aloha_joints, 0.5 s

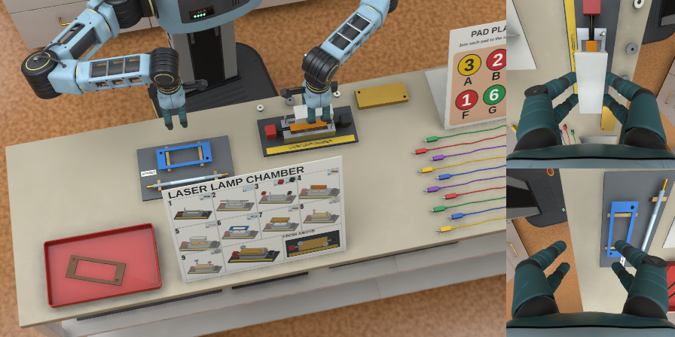R joints 101 62 -79 129 -73 102 -99, 351 -199 938, 0 0 -100, 98 -21 0, 66, tips 19 -41 131, 19 41 131, -19 41 131, -19 -41 131. L joints 99 37 -84 96 -81 100 -132, 477 134 931, 0 0 -100, -98 21 -1, 33, tips 18 25 131, 19 -25 131, -19 -24 131, -19 25 131. Torso joints 561. Base. Camera 1239 -310 2625, -36 13 -92, 36 93 -1
[1.736, 0.653, -1.466, 1.682, -1.420, 1.751, -2.300, 0.30, 0.018, 0.025, 0.131, 0.019, -0.025, 0.131, -0.019, -0.024, 0.131, -0.019, 0.025, 0.131, 1.764, 1.086, -1.377, 2.255, -1.269, 1.788, -1.720, 0.59, 0.019, -0.041, 0.131, 0.019, 0.041, 0.131, -0.019, 0.041, 0.131, -0.019, -0.041, 0.131, 0.561, 0.000, 0.000, 0.000]

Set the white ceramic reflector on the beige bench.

[1.742, 0.845, -1.490, 1.544, -1.463, 1.777, -2.634, 0.16, 0.018, 0.016, 0.128, 0.019, -0.009, 0.126, -0.019, -0.009, 0.126, -0.019, 0.010, 0.126, 1.763, 1.087, -1.377, 2.254, -1.269, 1.788, -1.721, 0.60, 0.019, -0.042, 0.131, 0.019, 0.041, 0.131, -0.019, 0.041, 0.131, -0.019, -0.042, 0.131, 0.562, 0.000, 0.000, 0.000]
